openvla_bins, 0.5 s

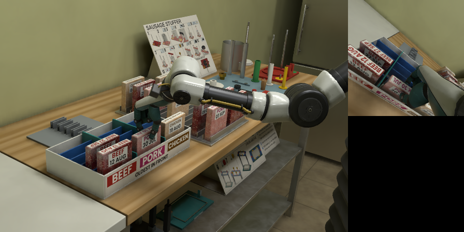R -77 48 1236, -6 92 38, -82 -26 51, 9, tips 14 30 124, 15 63 125, 6 45 63, -10 43 56, -22 42 51. Base. Camera 638, 6 -92 -39

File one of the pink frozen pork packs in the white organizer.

131 99 120 128 128 128 54 129 120 129 128 136 128 128 127 133 128 127 133 128 127 132 128 128 128
